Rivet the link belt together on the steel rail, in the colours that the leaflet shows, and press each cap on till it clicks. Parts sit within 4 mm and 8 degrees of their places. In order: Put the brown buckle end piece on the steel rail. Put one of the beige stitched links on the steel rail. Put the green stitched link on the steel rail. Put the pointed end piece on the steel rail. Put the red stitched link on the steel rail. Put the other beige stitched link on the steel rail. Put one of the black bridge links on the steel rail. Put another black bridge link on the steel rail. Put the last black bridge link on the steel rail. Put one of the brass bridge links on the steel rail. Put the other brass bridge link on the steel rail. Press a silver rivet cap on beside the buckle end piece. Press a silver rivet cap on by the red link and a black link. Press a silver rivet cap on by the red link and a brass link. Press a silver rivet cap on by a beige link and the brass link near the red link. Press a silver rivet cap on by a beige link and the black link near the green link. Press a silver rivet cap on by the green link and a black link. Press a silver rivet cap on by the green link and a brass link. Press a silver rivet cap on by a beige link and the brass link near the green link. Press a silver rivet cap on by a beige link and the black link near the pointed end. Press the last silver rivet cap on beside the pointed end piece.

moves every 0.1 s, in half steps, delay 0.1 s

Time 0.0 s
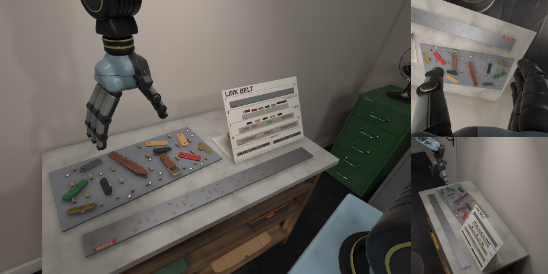C536 R460582368500600500425500433152t500408676i530590678m500590678r470590678e540444319

hold
Ri500503499r500503499
Ri500513494r500513494
Ri500520490r500520490
Ri500528482r500528482
Ri500522485r500522485
Ri500515489r500515489
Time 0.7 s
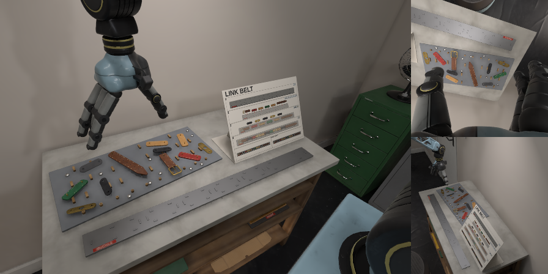C536 R460582368500600500425500433152t500407676i530617663m500590678r470617663e540444319

Ri500508494r500508494
hold
hold
R499500513502502503500t500504500m500497500
R496500531506504506500t500507500m500493500
R494500558511506510500t500510500m500490500
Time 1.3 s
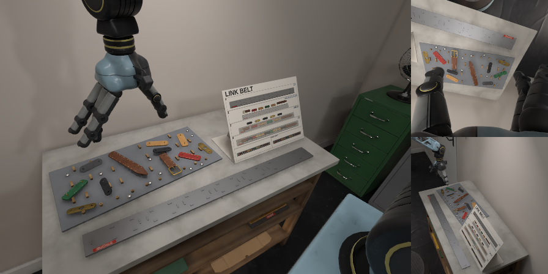C536 R460582371498600502425500434152t500411676i530624658m500587679r470624658e540444319

R492500584516508514500t500511500m500489500
R490500596520510516500t500510499m500489499
R489500597521510515500t500508499m500489499
R489500583518508513500t500506499m500490499
R491500560514506510500t500506500m500490500
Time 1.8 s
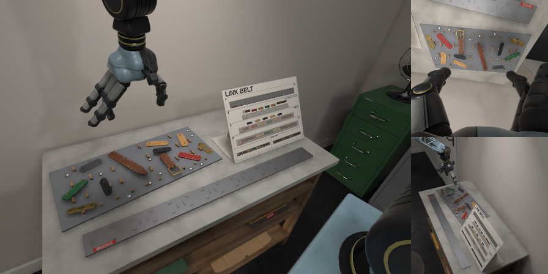C536 R457582392488598516420500440123t500424676i530624658m500571678r470624658e540446323

R497500535509504506500t500507500m500489500
R499498513t500508500m500489500
Rt500509500m500494500
Rt500509500m500496500
Rt500509500
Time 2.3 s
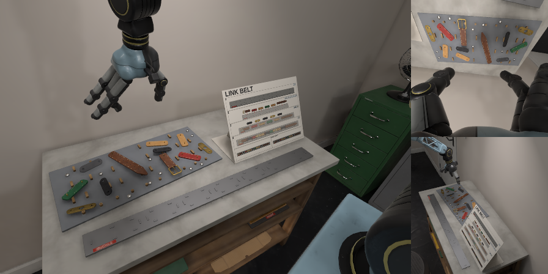C536 R456582398485597520419500442101t500433676i530624658m500558678r470624658e539447324

Rt500499500m500497500
Rt500503501i500499501m500487500r500499501
Rt500499500i500501499m500499500r500501499
Rt500504500
R501502502500508500500t500507499m500502500
